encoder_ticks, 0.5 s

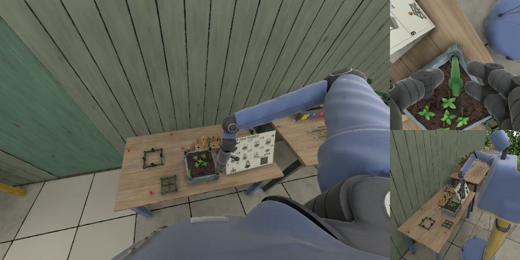R joints 84 53 -121 131 -64 -25 24, 464 -277 232, 0 0 -100, -76 65 0, 28, tips 0 -26 177, 15 24 178, -15 25 178. Torso joints 902. Base. Camera 132 -26 1034, 63 -15 -76, -23 -97 0
3008,2645,667,3536,1323,1759,2323,28,0,-26,177,15,24,178,-15,25,178,902,0,0,2048

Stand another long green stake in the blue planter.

3071,2654,691,3554,1276,1827,2346,29,0,-26,177,15,24,178,-15,25,178,902,0,0,2048
